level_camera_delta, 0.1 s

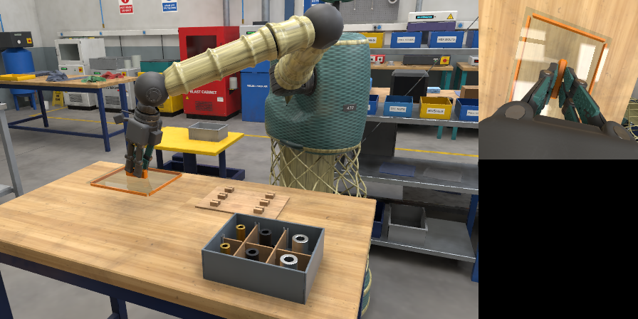R -291 355 971, -31 94 14, 42 0 91, 14. Base. Camera 1362, -1 33 94, 100 2 0

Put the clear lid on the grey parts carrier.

R532481472500499500487 B500500500
